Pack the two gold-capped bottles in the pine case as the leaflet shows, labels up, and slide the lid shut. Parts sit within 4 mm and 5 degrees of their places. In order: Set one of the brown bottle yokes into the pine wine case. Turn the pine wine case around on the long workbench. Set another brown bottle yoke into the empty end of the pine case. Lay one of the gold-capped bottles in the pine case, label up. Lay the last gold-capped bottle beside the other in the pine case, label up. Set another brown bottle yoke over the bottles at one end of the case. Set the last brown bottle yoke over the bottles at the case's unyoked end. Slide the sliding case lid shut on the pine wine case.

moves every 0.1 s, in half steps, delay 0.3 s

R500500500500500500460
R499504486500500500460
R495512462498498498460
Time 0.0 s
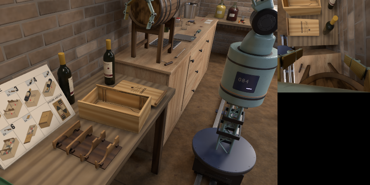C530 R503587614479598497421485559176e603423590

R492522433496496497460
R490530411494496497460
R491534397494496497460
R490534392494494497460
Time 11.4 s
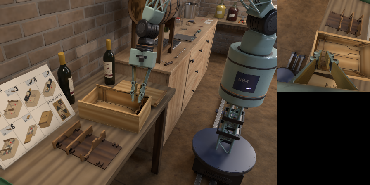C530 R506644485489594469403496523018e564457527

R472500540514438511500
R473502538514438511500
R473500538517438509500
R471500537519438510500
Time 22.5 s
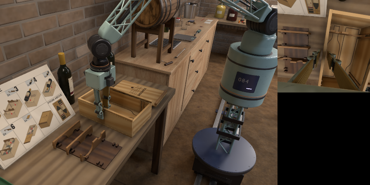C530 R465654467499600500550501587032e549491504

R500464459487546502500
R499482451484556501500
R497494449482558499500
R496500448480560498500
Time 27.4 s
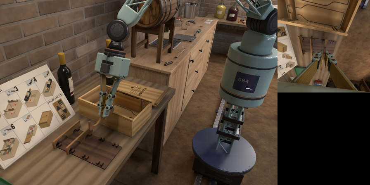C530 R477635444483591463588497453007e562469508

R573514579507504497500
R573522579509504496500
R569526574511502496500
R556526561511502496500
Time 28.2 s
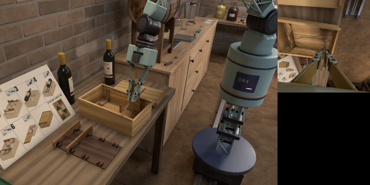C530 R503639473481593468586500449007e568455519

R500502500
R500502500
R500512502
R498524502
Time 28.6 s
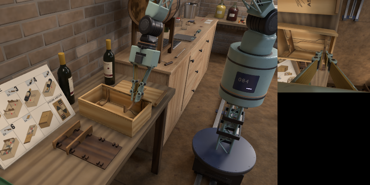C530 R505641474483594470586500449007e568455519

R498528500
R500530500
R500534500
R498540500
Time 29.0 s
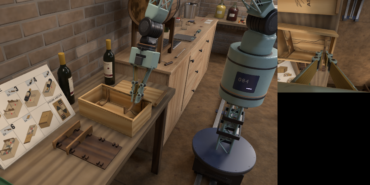C530 R505644475483594470586499449007e566458518

R500554500
R500566500
R500568500
R500562500
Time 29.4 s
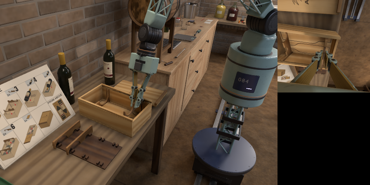C530 R505652475483594470586500449007e561465516

R500546500
R500530500
R500512500
R500504500
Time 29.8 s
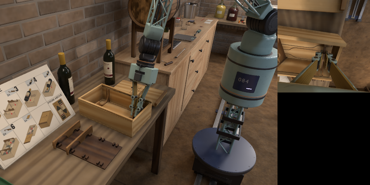C530 R505666475483594470586499449007e554476514

hold
hold
R502502500502500500514
hold
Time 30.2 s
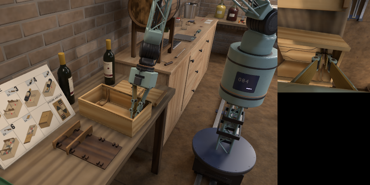C530 R505669475482594470586500449007e553477513

hold
hold
R500500500
hold
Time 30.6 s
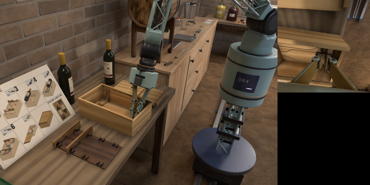C530 R505669475482594470586500449017e554477513

R500496500
R500474500
R502448502
R503420505
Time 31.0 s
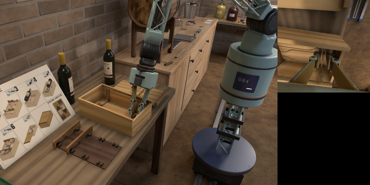C530 R505669475482594471586500449022e554477513

R501406504500500500540
R488400510498504500540
R474408519498506500540
R447426531498512502540
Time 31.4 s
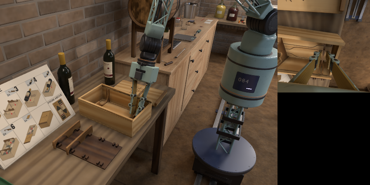C530 R505656475482594470586501449022e562464516

R425442541495518505534
R412454546495522507500
R409458550495522507500
R408458548494522509500
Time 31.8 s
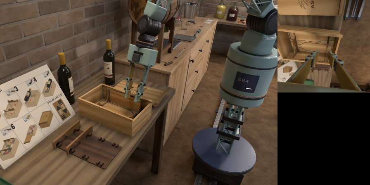C530 R495636481477593470581501441065e568454525

R406458547494522509500
R408456548494520511500
R408454548494520511500
R406456547494520511500
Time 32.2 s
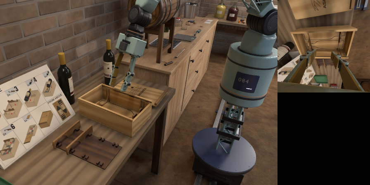C530 R478629491469590470572502430070e566453533

R406456545494520511500
R406456545494520511500
R408456548493520513500
R406454547493520513500
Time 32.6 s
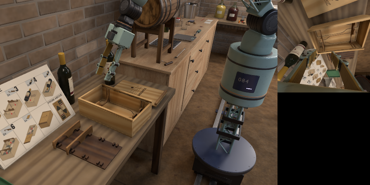C530 R459620502460587471561502421070e564453541

R406454547493520513500
R406456545493518513500
R408456544492518513500
R424462537494514511500
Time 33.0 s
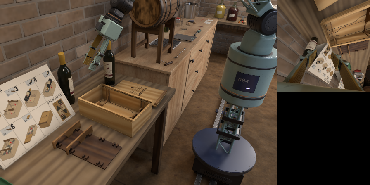C530 R440611512450583473549501413070e561455547

R444470526496510509500
R468482510
R486494501499504504500
hold
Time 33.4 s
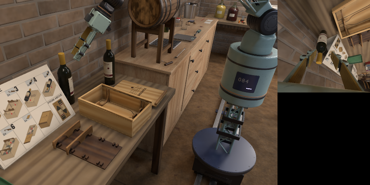C530 R423603522443578475540500408070e559458551

hold
hold
hold
R485518495500494502500
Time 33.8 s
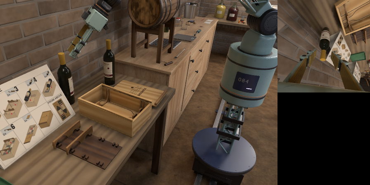C530 R420601522441577476537500407070e558458551

R469538490500488500500
R458556486500488500500
R456552484500490502500
R462542485
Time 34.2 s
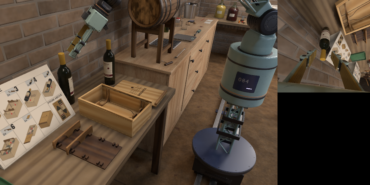C530 R419604522441577475540500408070e555462551

R472534487
R485516491
R493502497500500502500
hold
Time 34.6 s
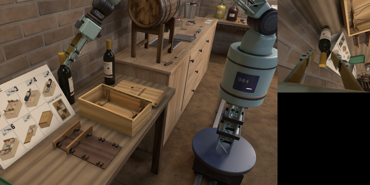C530 R410615519443577471545500411070e547473551

R500500500500500500460
R500500500500500500460
R500500500500500500460
R500500500500500500460
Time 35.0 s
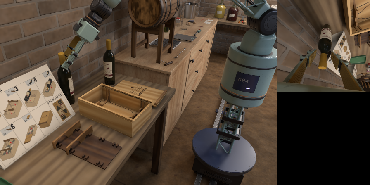C530 R409616518443577471545500411070e547474551

R500500500500500500460
R500500500500500500469
hold
hold
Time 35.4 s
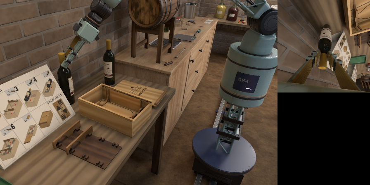C530 R409616518443577471545500411030e547474551

R500478500
R500454500
R502416498500492498500
R509386498500484498500
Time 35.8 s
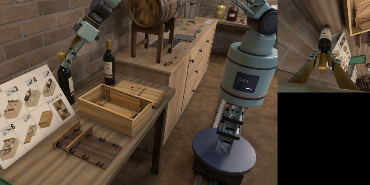C530 R409616518443577471545500411030e547473551

R515378497503478496500
R525380488505472495500
R539386477505472495500
R550394471505476495500
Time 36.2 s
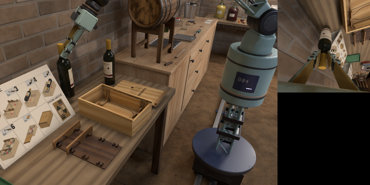C530 R412594518451580466556500417030e553465553

R566404462501480494500
R575418457498480489500
R589438452487478481500
R595456451477476471500
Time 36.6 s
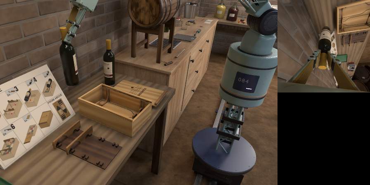C530 R423575511462584461569498428030e561455553

R595480449470476464500
R596502447467476459500
R591530448467478457500
R582552456469480458500
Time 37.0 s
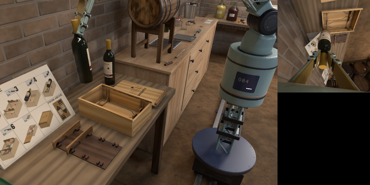C530 R441568502483583447576477439030e563452554

R561574467471486458500
R541584475471494458500
R523578486476498465500
R511556494481500474500
